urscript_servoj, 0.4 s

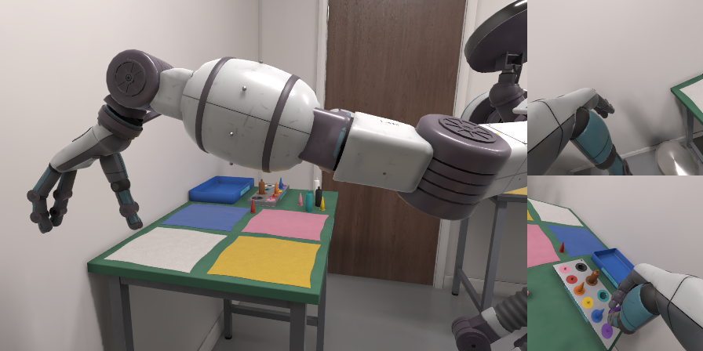R joints 92 60 -45 87 78 -70 -6, 834 -440 128, 0 1 -100, 91 41 1, 6, tips 21 44 153, 30 70 155, 6 70 154. L joints 118 51 -64 52 -113 70 -170, 954 610 216, 0 0 -100, -98 -20 0, 119, tips 21 13 152, 30 -130 154, 6 -130 154. Torso joints 372. Base. Camera 535 1078 413, 25 -95 -21, -97 -25 0
servoj([1.6026, 1.0434, -0.7783, 1.5125, 1.3637, -1.2299, -0.1018]) # right
rq_move(242) # right
set_thumb([0.021, 0.044, 0.153]) # right
set_index([0.030, 0.070, 0.155]) # right
set_middle([0.006, 0.070, 0.154]) # right
servoj([2.0527, 0.8887, -1.1257, 0.9142, -1.9659, 1.2148, -2.9610]) # left
rq_move(0) # left
set_thumb([0.021, 0.013, 0.152]) # left
set_index([0.030, -0.130, 0.154]) # left
set_middle([0.006, -0.130, 0.154]) # left
set_torso([0.372])
set_base([0.000, 0.000, 0.0000])

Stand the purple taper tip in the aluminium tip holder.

servoj([1.5958, 1.0562, -0.7931, 1.5031, 1.2762, -1.2039, 0.0380]) # right
rq_move(255) # right
set_thumb([0.023, 0.050, 0.151]) # right
set_index([0.029, 0.066, 0.153]) # right
set_middle([0.006, 0.068, 0.153]) # right
servoj([2.0539, 0.8886, -1.1258, 0.9147, -1.9665, 1.2158, -2.9607]) # left
